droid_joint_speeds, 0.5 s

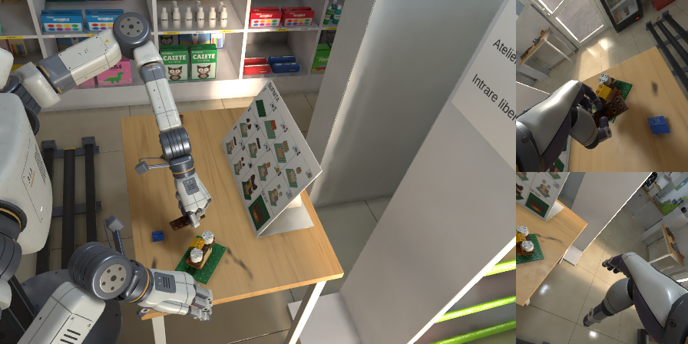R joints 119 93 -89 137 -95 84 -136, 390 -346 266, 0 0 -100, 100 0 0, 96, tips 15 -12 123, 21 106 124, 4 106 125, -13 107 122, -28 104 102. L joints 109 26 -121 111 88 -27 16, 465 -22 92, 0 1 -100, -33 94 1, 8, tips 18 -30 107, 18 -62 108, 7 -45 62, -10 -42 56, -22 -42 51. Torso joints 560. Base. Camera 364 -708 1035, 26 64 -72, 96 -25 12

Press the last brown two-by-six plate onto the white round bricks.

[0.00, 0.00, 0.00, 0.00, 0.00, 0.00, 0.00, 0.00, 0.000, 0.000, 0.000, 0.000, 0.000, 0.000, 0.000, 0.000, 0.000, 0.000, 0.000, 0.000, 0.000, 0.000, 0.000, -0.18, -0.38, 0.32, -0.14, -0.80, -0.71, 1.57, 1.00, -0.001, 0.000, -0.001, 0.000, 0.000, 0.000, 0.000, 0.000, 0.000, 0.001, -0.003, -0.001, 0.000, 0.000, 0.000, -0.001, 0.000, 0.000, 0.000]
